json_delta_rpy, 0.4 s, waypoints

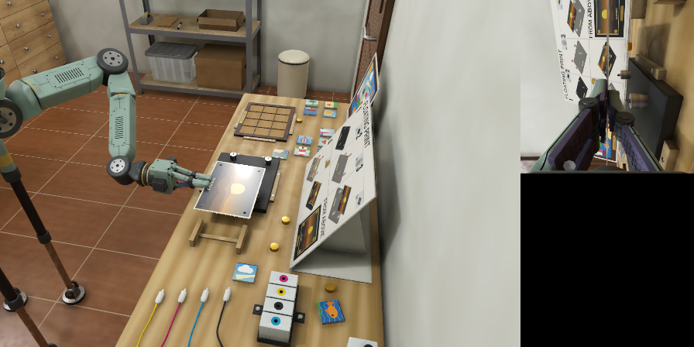R 777 -133 67, 96 -29 -1, -1 0 -100, 1. Base. Camera 848 -970 757, 8 78 -62, 100 -9 1

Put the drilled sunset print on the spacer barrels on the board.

{"arm": {"position": {"x": 30.4, "y": 74.6, "z": 0.1}, "rotation": {"roll": 0.2, "pitch": 0.6, "yaw": 0.3}}, "base": {"forward": 0.3, "left": 0.0, "turn_left": 0.0}}
